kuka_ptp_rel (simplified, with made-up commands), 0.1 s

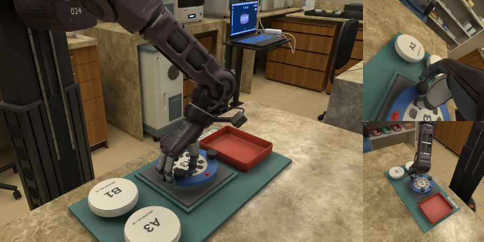R joints 87 15 -143 58 108 -80 162, 511 -235 59, 1 1 -100, -57 -82 -1, 34, tips 12 16 104, 20 62 105, 5 63 105, -8 34 56, -18 33 50. Torso joints 794. Base. Camera 699 -678 427, -34 82 -45, 92 39 0

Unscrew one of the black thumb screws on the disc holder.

PTP_REL {A1 0.74, A2 0.30, A3 0.06, A4 1.01, A5 -0.05, A6 -0.21, A7 0.38}
GRIP(34.0)
